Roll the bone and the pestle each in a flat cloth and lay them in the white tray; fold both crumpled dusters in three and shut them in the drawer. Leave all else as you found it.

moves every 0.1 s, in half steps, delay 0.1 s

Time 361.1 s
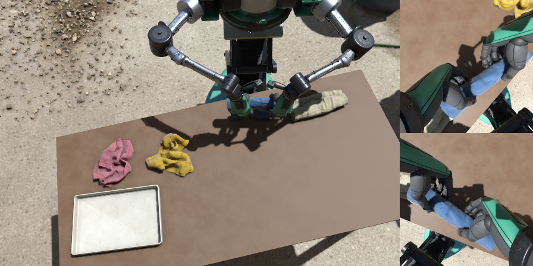C565 R528806425528576559516557419034t516519625i522569626m504566626r487562623l472561609e442749467 L552806423477577560518443580036t517485625i522433626m504435626r488437622l473442610e635767465

hold
hold
hold
R498500496498500500500 L500500496498500500500
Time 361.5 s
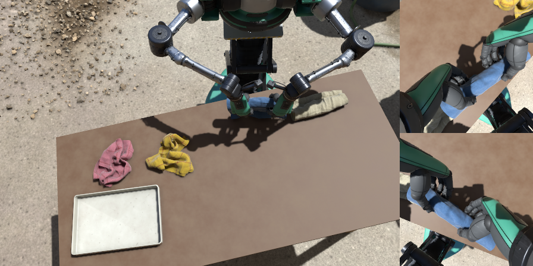C565 R528806425528576559516557419034t516519625i522569626m504566626r487562623l472561609e442749467 L552806423477577560518443580036t517485625i521433626m504435626r488437622l473442610e635767465

R498502492494500500500 L500502492496500500500
R498506482490500500500 L500508482492500500500
R498510476488500500500 L500512474488500500500
R498514466484500500500 L500516468484500500500
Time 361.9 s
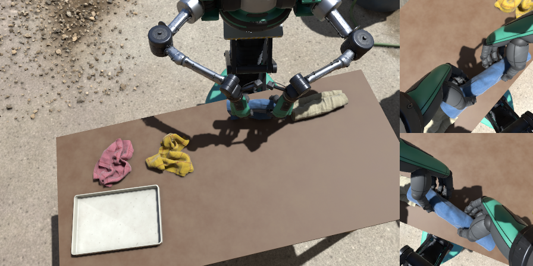C565 R528808422528578556516553417034t516519625i521569626m504566626r487562623l472561609e442750467 L552807420477579557518446582036t517485625i521433626m504435626r488437622l473442610e635767465

R498518462480500500500 L500518462480500500500
R498518460478500500500 L500518460478500500500e500498500
R498518462478500500500 L500518462478500500500
R500516464478500498500 L500518466478500500500
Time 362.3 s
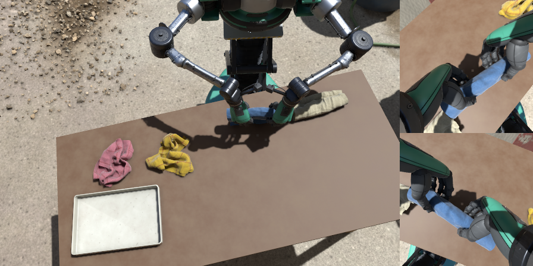C565 R527812414528585545516542411034t516519625i521569626m504566626r487562623l472561609e442751466 L551811412477585546518457588036t517485625i521433626m504435626r488437622l473442610e634768465

R500518468478500500500 L500520470478500500500
R498518472476502500500 L498520472476500500500
R498518476474502500500e494502504 L498520476476500500500
R498518478474500498500e494502504 L498520480476500500500
